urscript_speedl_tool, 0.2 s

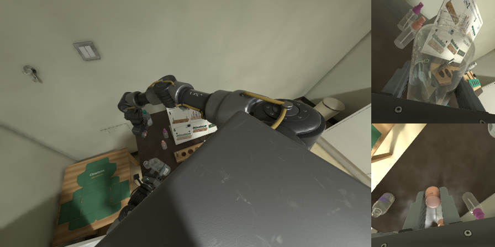R -276 713 424, -1 100 0, 21 0 98, 22. L -151 766 231, 41 19 89, 79 -56 -25, 62. Base. Head -44 54. Camera 864, 0 81 58, 100 0 0

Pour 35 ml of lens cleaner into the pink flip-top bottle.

speedl(in_tool([0.000, 0.000, 0.000, 0.00, 0.00, 0.00]), a=5) # right
rq_move(225) # right
speedl(in_tool([-0.027, 0.001, 0.008, 0.17, 0.00, 0.79]), a=5) # left
rq_move(126) # left
set_base([0.000, 0.000, 0.00])
set_head([0.00, 0.00])
